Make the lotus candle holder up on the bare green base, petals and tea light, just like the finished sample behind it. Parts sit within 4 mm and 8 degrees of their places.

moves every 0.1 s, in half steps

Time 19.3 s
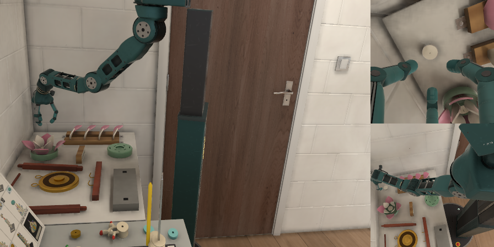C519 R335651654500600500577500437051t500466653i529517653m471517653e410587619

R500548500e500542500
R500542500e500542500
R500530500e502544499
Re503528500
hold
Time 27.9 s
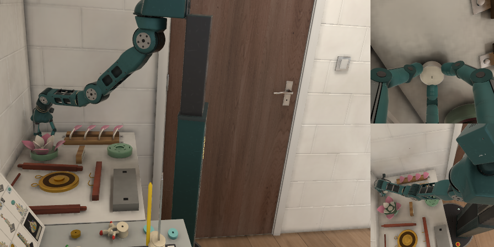C519 R335670647500600500577500437033t500475652i521512652m479512652e411598616

R500464500e498462501
R500454500e500458500
R500444500e502460499
R502448499e502460499
R502454499e500456500
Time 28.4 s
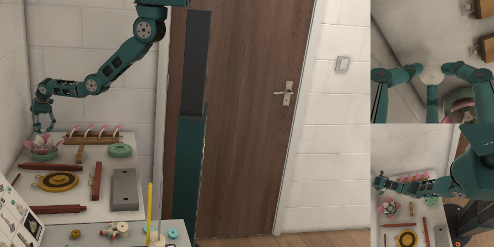C519 R335658647500600500577500437033t500475652i521512652m479512652e411588616

R500456500e498454501
R500456500e498456501
R500458500e500456500
R500458500e498456501
R500456500e498456501
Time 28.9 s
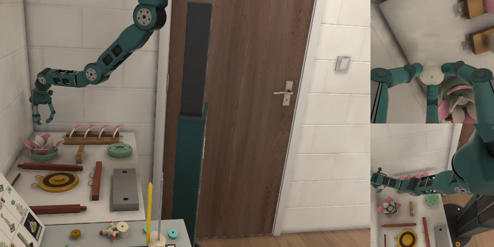C519 R335646647500600500577500437033t500475652i521512652m479512652e411576616

R500456500e500456500
R500456500e500456500
R500458500e500456500
R500460500e498456501
R500470500e496454501
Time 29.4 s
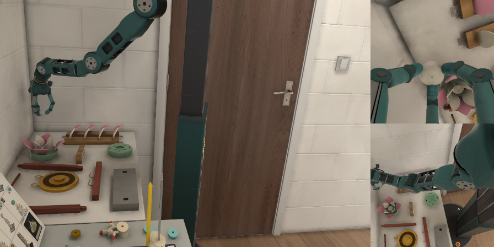C519 R335635647500600500577500437033t500475652i521512652m479512652e411565616

R500482500e496468501
hold
hold
hold
hold
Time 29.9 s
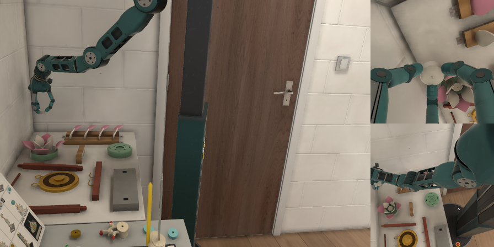C519 R335633647500600500577500437033t500475652i521512652m479512652e410561616

R510500499500506500500
R523504496500514500500
R552514490500528500500
R581520483500544500500
R604526479500556500500
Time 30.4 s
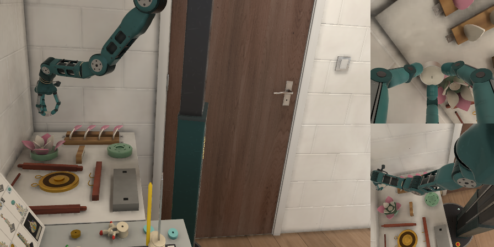C519 R345636645500600500563500423033t500475652i521512652m479512652e420569612

R614528479500562500500
R616532479500566500500
R616532479499566498500
R615532480500566497500
R615532480500566497500
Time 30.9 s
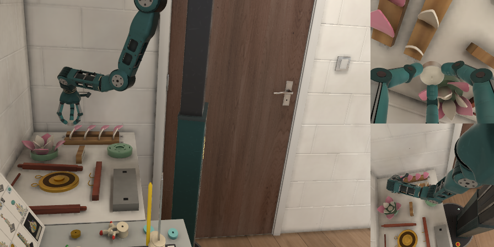C519 R376643639499600500510500400033t500475652i521512652m479512652e442581605

R616532479499566498500
R618530478499566498500
R617530476500564497500
R616532479500564497500
R615532480500566500500
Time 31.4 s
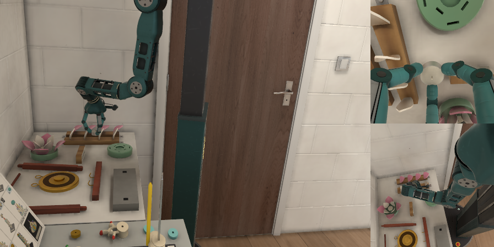C519 R403651634499600501457500410033t500475652i521512652m479512652e461584599

R614532479500566500500
R606528480500560497500
R593526483499552498500
R563522488499536498500
R536520493499520498500
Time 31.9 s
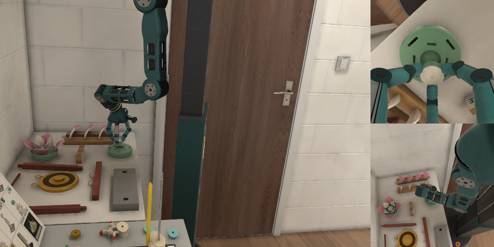C519 R432659629499600501416500446033t500475652i521512652m479512652e476584594

R514518498502508499500
R504516499
hold
hold
hold
R500500500
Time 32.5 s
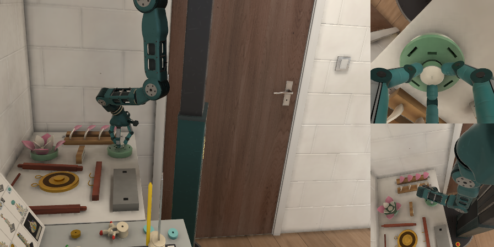C519 R434662629500600502414501449033t500475652i521512652m479512652e476584594

R498504501497500500500
R497508503
R497508503
R500508500
R500508500
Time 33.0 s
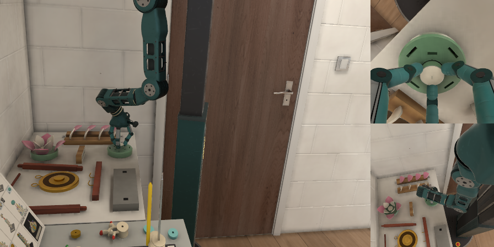C519 R433664629500600501414500449033t500475652i521512652m479512652e475584594

R500506500
R500506500
R500508500
hold
R500500500
hold
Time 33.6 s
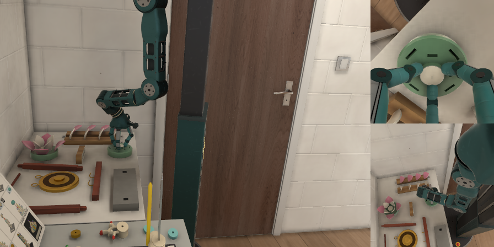C519 R434665629500600501414500449033t500475652i521512651m479512652e475584594

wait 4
Rt500509497i489494495m512494495
Rt500504499i495497498m505497498
Rt500499500i501500500m499500500
Rt500499500
Rt500498500i501501500m499501500
Rt500498500i502501500m498501500
Rt500496500i503502500m497502500
Rt500496500i504502500m496502500
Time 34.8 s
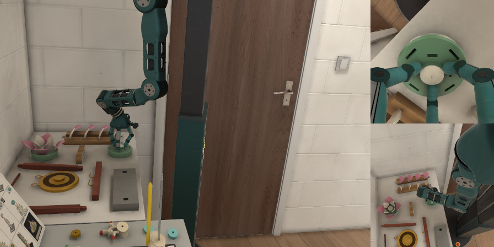C519 R434665629500600501414500449039t500471652i524514652m477514652e475584594

Rt500496500i504502500
hold
Rt500498500m498501500
Rt500500499
Rt500501500m499500500
Rt500501500i500500501m501499500
Rt500505499i494497498m507496498
Rt500499501i501500501m499501501
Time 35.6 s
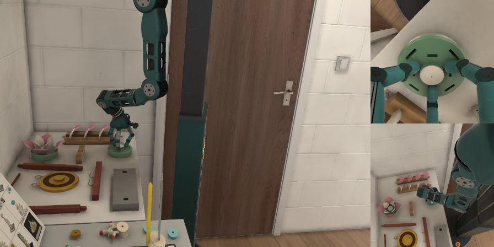C519 R434665629500600501414500449043t500469651i526515651m475514652e475584594

R498496501
R498486501
R498478504498502501500m498501500
R498470510497504503500t500501500i499500500m501499500
R495466534494510508500t500505500i496498500m505497500
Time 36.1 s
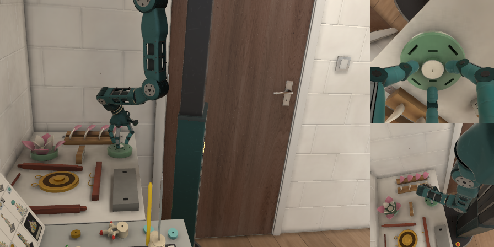C519 R433661630499600500413499450047t500468653i528516652m473516653e475584594

R490464562490518519500t500505500
R485462587488526526500t500505500i496498500m505497500
R484458601488530532500t500505500i496498500m505497500
R482456602489532533500t500505500i496498500
R486460594491528529500t500502499i498499499m503498499
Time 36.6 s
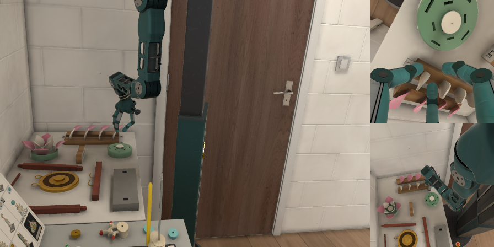C519 R429650652473596492408472473031t500476653i522513652m480512653e467585598

R488476566494520521500t500505498i493496497m507496497
R489496536498512513500t500501500i498499500m500500499
R490508513t500500501m498501501
R493512504
R496510498
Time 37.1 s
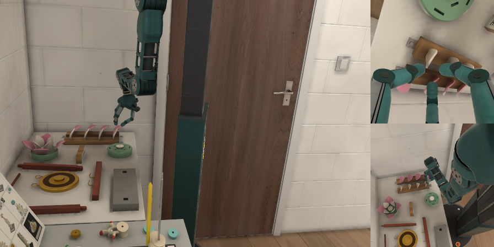C519 R426648661462592492409462483027t500478652i519511652m481511652e463584605

R499506498
hold
hold
R496514498
R492530497
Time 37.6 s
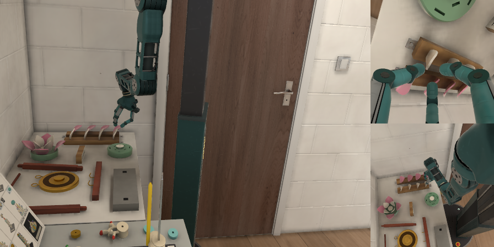C519 R425650661463592492409462483028t500478653i519511652m481511653e463584605

R486542496
R483544496
R485536497
R490524498
R496512498
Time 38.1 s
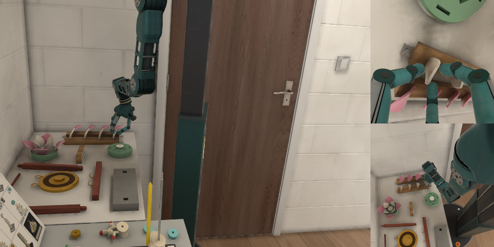C519 R422660661463592492409462483028t500478653i519511652m481511653e461584607

hold
R499500498
Rt500503500i498499500m503498500
R500500500t500505500i496498500m505497500
Rt500505500
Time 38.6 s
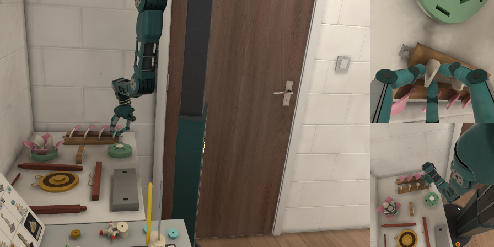C519 R422660660463592492409462483021t500482653i517510652m484509653e461584607

Rt500505500i496498500m505497500
Rt500505500i496498500m505497500
Rt500505500i496498500m505497500
Rt500501500i496498500m505497500
Rt500500499i496497500m506497499
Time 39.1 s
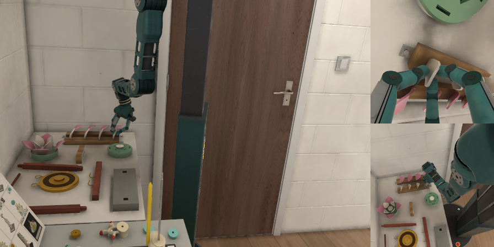C519 R422660660463592492409462483011t500485653i512507653m489506654e461584607

Ri495497500m507496499
Ri495497500m507496499
Ri495497500m505497499
Ri496498499m503498498
Rt500514493i484491488m518490487
Rt500526485i470483474m532482472
